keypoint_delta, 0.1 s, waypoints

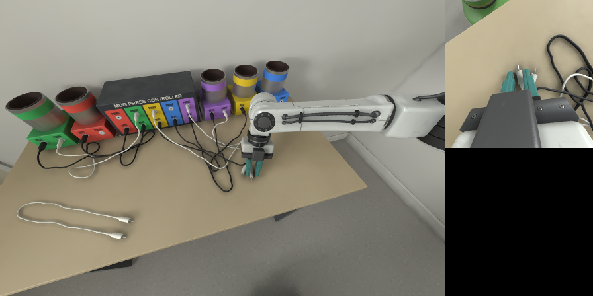R 106 473 237, -2 92 -38, -100 0 6, 22. Base. Head -14 54. Camera 497, 0 81 58, 100 0 0

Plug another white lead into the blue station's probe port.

R502506506500501500500501500 B500500500 E499500
